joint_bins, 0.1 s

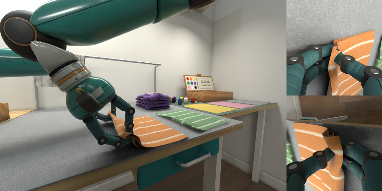R joints 139 12 -100 91 99 -100 -13, 415 41 815, 27 -54 -80, -35 71 -60, 0, tips 0 -7 143, 12 6 145, -12 8 146. L joints 82 68 -45 104 -92 60 -13, 583 126 813, 28 -53 -80, 36 -71 60, 0, tips 0 6 144, 12 -7 145, -12 -8 145. Torso joints 341. Base. Head 0 5. Camera 181 0 926, 100 0 -9, 0 -100 0

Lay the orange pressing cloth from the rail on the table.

128 128 128 128 128 128 128 1 128 128 128 128 128 128 128 128 128 128 128 128 128 128 128 128 0 128 128 128 128 128 128 128 128 128 128 128 128 128 128 128
